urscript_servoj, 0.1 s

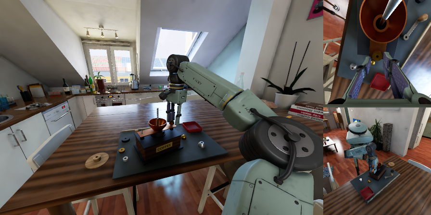R joints 39 124 -70 74 -60 113 -92, 716 68 132, 3 3 -100, 64 77 4, 32. Torso joints 600. Base. Head 13 19. Camera 247 21 353, 92 21 -33, 22 -97 0
servoj([0.6794, 2.1616, -1.2228, 1.2997, -1.0438, 1.9644, -1.5994])
rq_move(187)
set_torso([0.600])
set_base([0.000, 0.000, 0.0000])
set_head([0.2257, 0.3308])

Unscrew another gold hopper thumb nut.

servoj([0.7008, 2.1657, -1.2149, 1.3244, -1.0321, 1.9588, -1.0857])
set_base([0.000, 0.000, 0.0002])
